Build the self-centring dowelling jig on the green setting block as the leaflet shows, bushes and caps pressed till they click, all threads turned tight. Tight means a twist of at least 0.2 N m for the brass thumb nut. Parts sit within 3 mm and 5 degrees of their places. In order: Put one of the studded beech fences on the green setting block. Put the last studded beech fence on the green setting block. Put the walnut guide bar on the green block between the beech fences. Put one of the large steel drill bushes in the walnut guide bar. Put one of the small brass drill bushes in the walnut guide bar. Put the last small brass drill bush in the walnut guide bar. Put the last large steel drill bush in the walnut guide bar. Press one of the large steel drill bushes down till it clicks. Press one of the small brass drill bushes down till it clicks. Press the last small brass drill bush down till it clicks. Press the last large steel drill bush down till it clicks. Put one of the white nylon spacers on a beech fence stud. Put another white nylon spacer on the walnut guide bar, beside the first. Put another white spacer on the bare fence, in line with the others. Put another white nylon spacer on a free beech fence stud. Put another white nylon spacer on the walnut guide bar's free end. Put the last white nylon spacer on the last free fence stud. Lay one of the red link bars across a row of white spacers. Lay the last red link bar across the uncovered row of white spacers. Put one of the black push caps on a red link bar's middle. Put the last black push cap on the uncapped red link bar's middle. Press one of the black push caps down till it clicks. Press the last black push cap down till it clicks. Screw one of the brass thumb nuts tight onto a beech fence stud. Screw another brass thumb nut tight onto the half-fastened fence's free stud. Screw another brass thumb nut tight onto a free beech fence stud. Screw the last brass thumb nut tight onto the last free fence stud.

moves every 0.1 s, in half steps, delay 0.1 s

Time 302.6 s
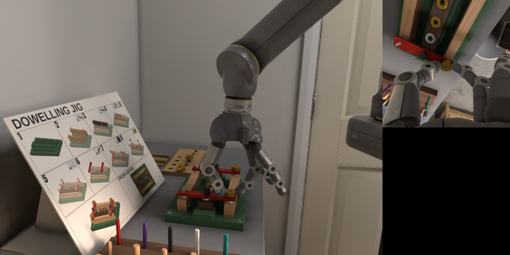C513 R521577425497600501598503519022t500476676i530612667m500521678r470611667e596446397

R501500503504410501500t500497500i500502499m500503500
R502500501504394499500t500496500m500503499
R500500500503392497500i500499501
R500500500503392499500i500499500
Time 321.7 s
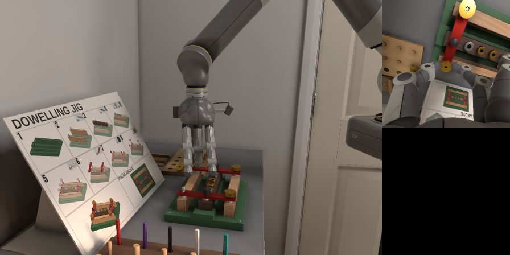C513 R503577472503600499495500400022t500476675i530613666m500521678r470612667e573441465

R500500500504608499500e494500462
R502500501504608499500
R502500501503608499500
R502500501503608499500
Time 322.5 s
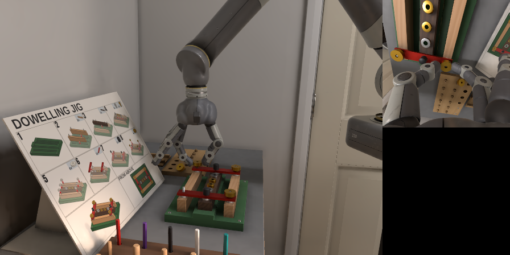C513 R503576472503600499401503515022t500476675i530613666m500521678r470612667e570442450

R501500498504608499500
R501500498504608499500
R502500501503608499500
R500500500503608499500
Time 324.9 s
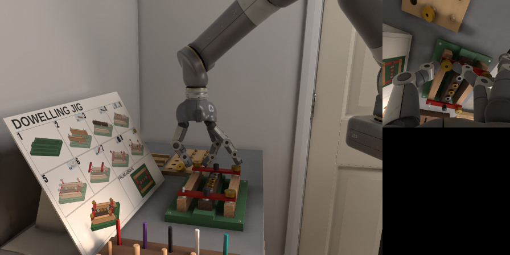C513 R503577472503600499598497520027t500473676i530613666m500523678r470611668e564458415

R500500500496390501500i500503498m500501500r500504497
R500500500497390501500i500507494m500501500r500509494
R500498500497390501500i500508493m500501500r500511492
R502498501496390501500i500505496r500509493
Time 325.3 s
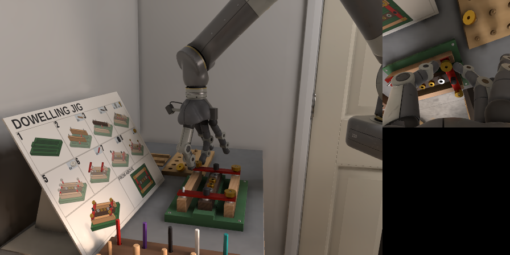C513 R503577472503600500549499587031t500472676i530617664m500525678r470615665e566450427

R500500500496390501500i500503497r500505496
R500500500496390501500i500504497r500503497
R500500500496390501500i500505496
R500498500496390501500i500509492r500503497
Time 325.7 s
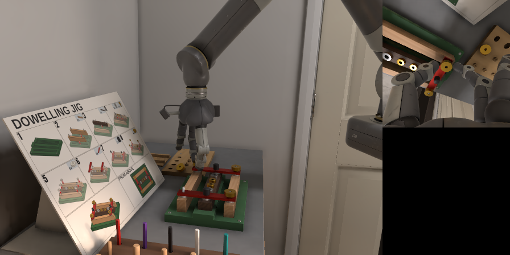C513 R503577472503600500466501594031t500472676i530617664m500526678r470623659e568445438

R500498500496390501500i500505496
R502500501496390501500i500503497
R500500500496390501500
R500500500497390501500
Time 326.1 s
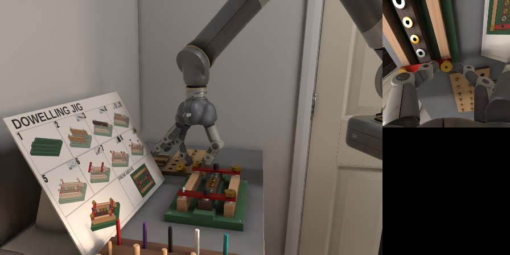C513 R503577472503600499407503536031t500472676i530624658m500526678r470622659e570442448

R500500500497390501500i500503497
R500500500496390501500i500504496
R499500502496390501500e503498529
R501500503496390501500
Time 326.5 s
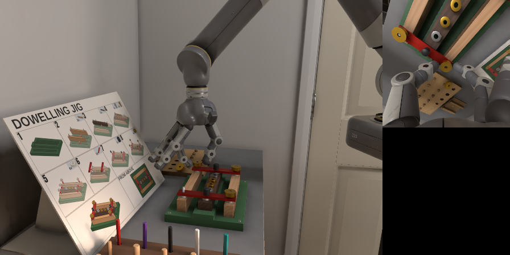C513 R503577472503600499412502453031t500472676i530622660m500526678r470622659e571441456

R501500498498390499500i500503497
R500500500497390501500
R500500500496390501500
R502500501496390501500
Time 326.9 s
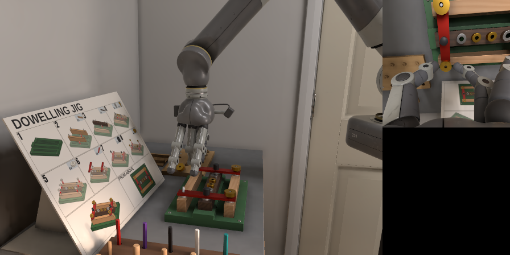C513 R503577472503600500479500402031t500472676i530621660m500526678r470622659e572440463

R500500500496390501500i500503497
R500500500496390501500
R500500500497390501500
R500500500497396501500i500503497
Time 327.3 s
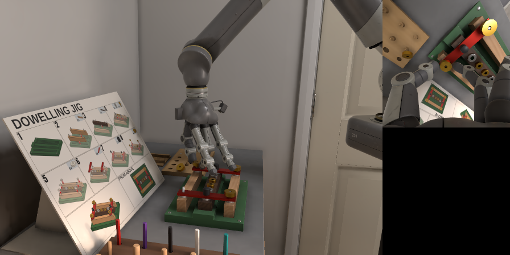C513 R503577472503600499560497420031t500472676i530620661m500526678r470622659e574441471

R500500500498436499500
Ri500503497
Ri500503497
Ri500503497
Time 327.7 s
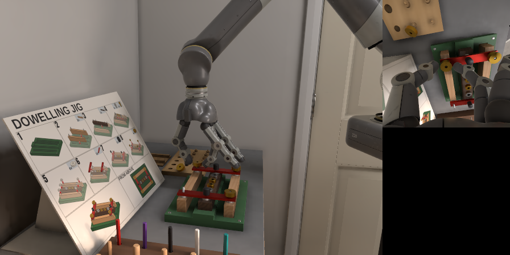C513 R503577472503600500591497459031t500472676i530619662m500526678r470622659e574442475

Rt500504500i500507494m500495500r500503498
R500500500500502500500t500505500
R500500500500504500500t500505500m500495500
R500500500500506500500t500501500i500503498m500497499r500501499
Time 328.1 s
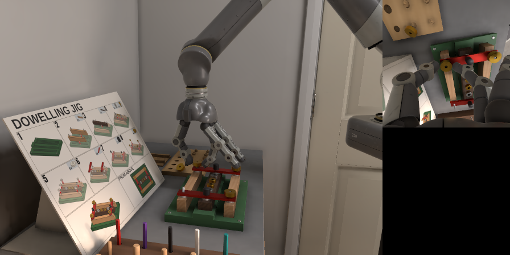C513 R503577472503600500591497458026t500474676i530622660m500523678r470623658e574442475

R500500500500516500500t500502499i500498502m500495498r500495504
R500500500502554501500t500503499i500495504m500494498r500493506
R500500500503592499500t500504499i500493506r500493506
R501498498504608499500r500493506
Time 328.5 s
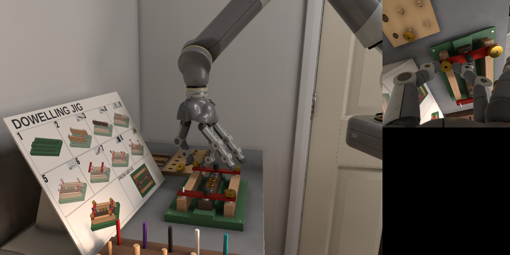C513 R503577472503600499580497440023t500475676i530622659m500521678r470621660e574441473

R500500500504610499500i500494504r500493505
R500500500504610499500i500497502r500496503
R500498500504612499500i500497502
R500498500504612499500i500496503r500498501e495498460
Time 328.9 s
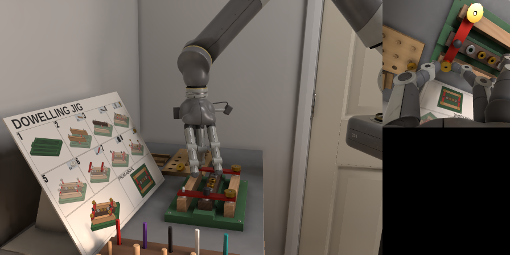C513 R503577472504600500497500400022t500476676i530615665m500521678r470613666e573441464

R500500500504610499500
R500500500504610499500
R500500500504610499500
R500500500504610499500
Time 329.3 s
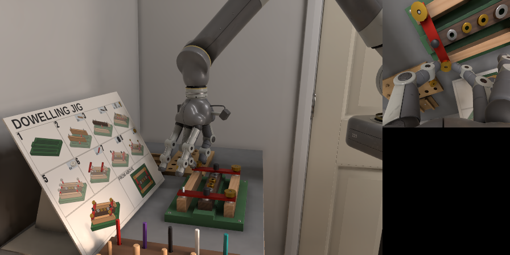C513 R503577472503600500430502429022t500476676i530611668m500521678r470611668e572441458

R500500500504610501500
R502500501504610501500
R502500501503610499500
R500500500503610499500
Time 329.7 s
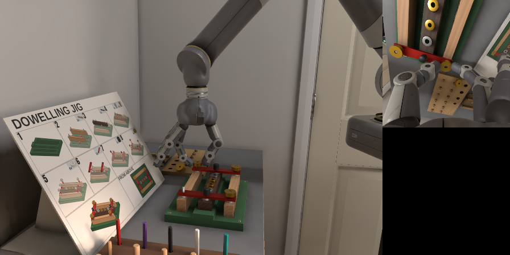C513 R503577472503600500400503507022t500476676i530611668m500521678r470611668e571441450

R500500500504610499500e493512453
R502500501504612499500
R501500498503612499500
R501500498503610499500
